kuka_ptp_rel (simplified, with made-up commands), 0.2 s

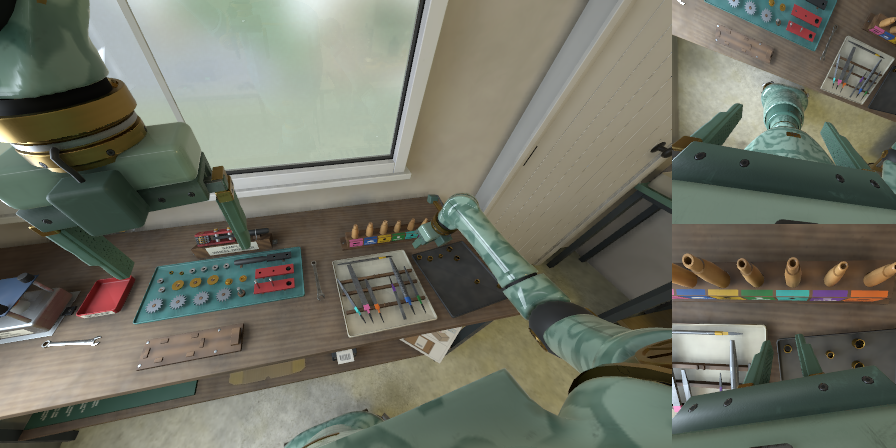R joints 22 37 -4 85 69 -96 23, 507 -434 771, 29 5 -96, 11 -99 -2, 32. L joints 145 29 -105 120 158 -95 111, 339 86 1156, 1 -1 -100, 0 -100 1, 110. Torso joints 313. Base. Camera 152 -25 1349, 65 -21 -73, -30 -95 0

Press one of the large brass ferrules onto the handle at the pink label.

R: PTP_REL {A1 -5.88, A2 2.15, A3 3.14, A4 0.63, A5 1.32, A6 5.73, A7 -8.28}
